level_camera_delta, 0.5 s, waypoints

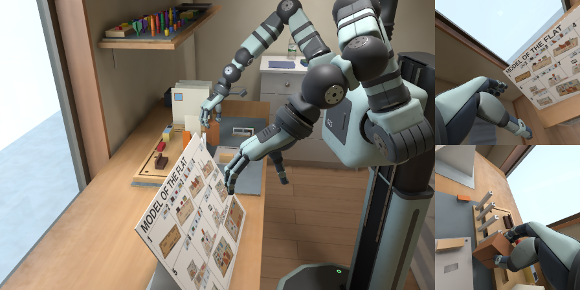R -28 545 1235, 1 100 -1, -87 0 -50, 28, tips 13 18 104, 21 58 106, 6 59 105, -8 36 47. L 67 352 541, 0 100 0, 99 0 11, 81, tips 13 10 103, 18 -89 104, 3 -89 105, -11 -90 102. Base. Camera 1458, -1 46 89, 100 1 0

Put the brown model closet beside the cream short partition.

R435524577501568499485t501512497i498493498m500495498r500500500 L500500500 B500500500
